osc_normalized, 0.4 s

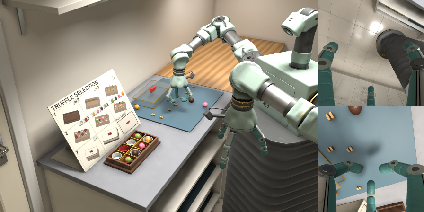R 243 -520 925, 1 0 -100, 28 96 0, 38, tips 0 -27 133, 23 13 133, -23 13 133. L 409 192 1159, 0 0 -100, 0 -100 0, 142, tips 0 82 147, 71 -41 147, -71 -41 147. Base. Camera 946 860 1786, -34 -79 -50, -92 40 0

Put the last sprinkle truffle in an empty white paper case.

[-0.464, -0.256, -0.045, 0.001, -0.002, 0.157, 0.47, 0.000, 0.000, 0.000, 0.000, 0.000, 0.000, 0.000, 0.000, 0.000, 0.000, 0.000, 0.000, 0.000, 0.000, 0.000, -1.00, 0.000, 0.000, 0.000, 0.000, 0.000, 0.000, 0.000, 0.000, 0.000, 0.000, 0.000, 0.000]
